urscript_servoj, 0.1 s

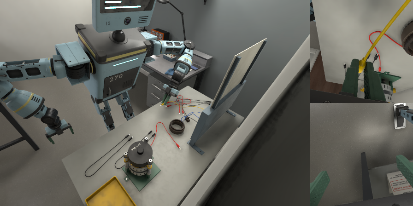R joints 85 109 -147 130 -164 32 -119, 30 -447 716, -1 2 -100, 0 100 2, 110. L joints 112 69 -114 135 88 -41 -27, 343 177 899, 5 -57 -82, 100 7 1, 10. Torso joints 443. Base. Camera 809 -444 1563, -50 56 -66, 69 72 9
servoj([1.4915, 1.9008, -2.5594, 2.2746, -2.8636, 0.5548, -2.0854]) # right
rq_move(0) # right
servoj([1.9587, 1.2105, -1.9828, 2.3478, 1.5307, -0.7126, -0.4700]) # left
rq_move(231) # left
set_torso([0.443])
set_base([0.000, 0.000, 0.0000])

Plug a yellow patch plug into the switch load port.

servoj([1.9594, 1.2614, -1.9540, 2.3701, 1.3901, -0.6989, -0.1826]) # left
rq_move(255) # left
set_base([0.000, 0.000, -0.0002])
